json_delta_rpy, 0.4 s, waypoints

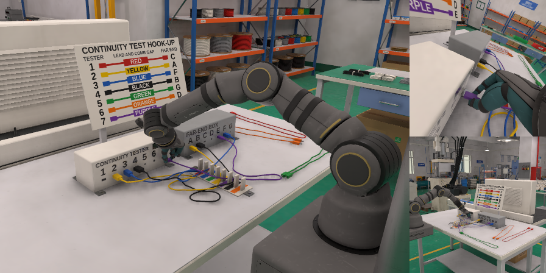R 638 -8 35, 40 -3 -92, -9 -100 -1, 1, tips 12 28 104, 14 48 106, 6 37 53. Base. Camera -138 669 525, 63 -68 -37, -72 -69 3

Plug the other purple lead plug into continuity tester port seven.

{"arm": {"position": {"x": 3.0, "y": -0.4, "z": 0.6}, "rotation": {"roll": 0.0, "pitch": -0.1, "yaw": 0.0}, "grip": 0.00, "thumb": {"thumb_x": 3.0, "thumb_y": 21.5, "thumb_z": -8.6}, "index": {"index_x": 3.2, "index_y": -21.5, "index_z": -10.1}, "middle": {"middle_x": 0.0, "middle_y": 0.0, "middle_z": -0.2}}, "base": {"forward": 0.0, "left": 0.2, "turn_left": 0.0}}
